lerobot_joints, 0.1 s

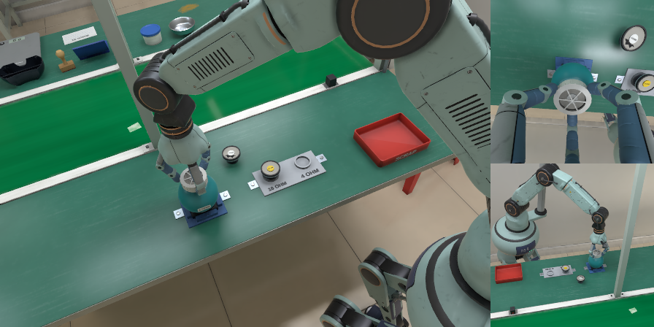R joints -25 28 86 -6 56 166, 483 233 115, 0 0 -100, -75 -67 -1, 53, tips 0 -34 146, 30 17 146, -30 17 146. Torso joints 162. Base. Camera 57 443 709, 48 -41 -78, -72 -69 -8
{"j1.pos": -25.4, "j2.pos": 28.0, "j3.pos": 85.9, "j4.pos": -5.6, "j5.pos": 55.8, "j6.pos": 166.4, "grip.pos": 37, "thumb_x.pos": 0.0, "thumb_y.pos": -34.0, "thumb_z.pos": 146.4, "index_x.pos": 30.1, "index_y.pos": 17.2, "index_z.pos": 146.1, "middle_x.pos": -30.2, "middle_y.pos": 17.5, "middle_z.pos": 146.0, "t1.pos": 161.5, "forward.pos": 0.0, "left.pos": 0.0, "turn_left.pos": 0.0}

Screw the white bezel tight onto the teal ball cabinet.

{"j1.pos": -25.4, "j2.pos": 28.0, "j3.pos": 85.8, "j4.pos": -5.6, "j5.pos": 55.9, "j6.pos": 165.4, "grip.pos": 40, "thumb_x.pos": 0.0, "thumb_y.pos": -37.0, "thumb_z.pos": 146.4, "index_x.pos": 32.1, "index_y.pos": 18.2, "index_z.pos": 146.1, "middle_x.pos": -32.2, "middle_y.pos": 18.5, "middle_z.pos": 146.0, "t1.pos": 161.5, "forward.pos": 0.0, "left.pos": 0.0, "turn_left.pos": 0.0}
